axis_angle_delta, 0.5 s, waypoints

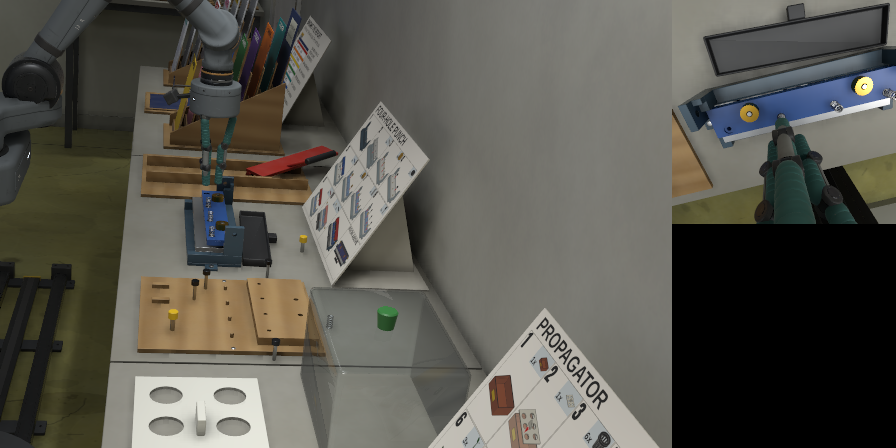R 515 121 108, 1 0 -100, 50 -87 1, 18. Base. Camera 394 -1759 742, 19 92 -35, 98 -16 12

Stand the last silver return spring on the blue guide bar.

position: 0.0 0.0 -0.1; rotation: -0.08 0.96 -0.28 0.1; gripper: 1.8
base: 0.0 -2.2 0.0
